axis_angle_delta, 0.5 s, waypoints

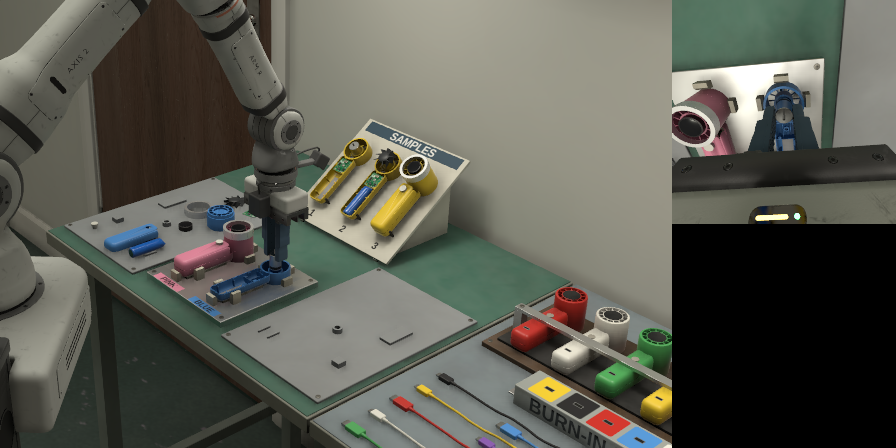R 407 -377 59, 0 0 -100, -75 -66 0, 18. Base. Camera -1230 -451 942, 89 -1 -45, 0 -100 2

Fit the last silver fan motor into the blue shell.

position: 0.0 0.0 -1.7; rotation: -0.62 -0.78 -0.02 0.1; gripper: 0.0
